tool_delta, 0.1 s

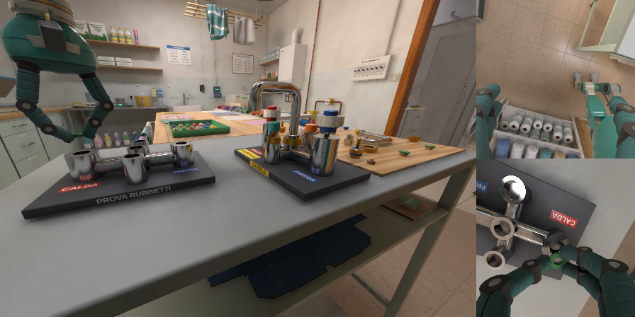R -263 51 273, -3 100 -3, -67 -4 -74, 10, tips 0 -14 145, 12 13 146, -12 14 146. L -421 -107 -172, -1 100 0, 79 0 62, 126, tips 0 75 145, 12 -74 147, -12 -74 147. Base. Head -38 20. Camera 1009, 0 34 94, 100 0 0

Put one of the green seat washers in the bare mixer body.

R494506505500499500490t500506497i500495498m500495498 L500500500500500500500 B500500500 E501500
